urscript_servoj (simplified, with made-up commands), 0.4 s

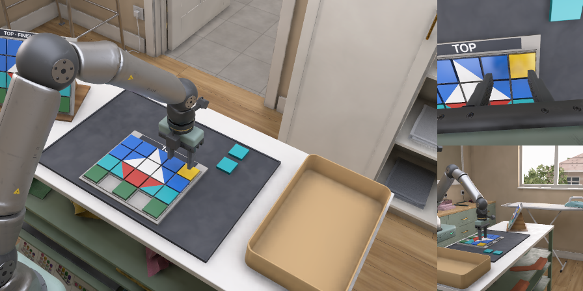R joints -4 33 -16 100 11 49 -17, 563 -74 924, 0 0 -100, 0 -100 0, 54. Torso joints 509. Base. Camera -135 -557 1818, 63 33 -70, 53 -85 7
servoj([-0.0669, 0.5803, -0.2768, 1.7399, 0.2001, 0.8493, -0.2983])
rq_move(129)
set_torso([0.509])
set_base([0.000, 0.000, 0.0000])

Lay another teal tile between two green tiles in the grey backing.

servoj([0.0400, 0.7934, -0.2586, 1.3564, 0.2155, 1.0180, -0.3362])
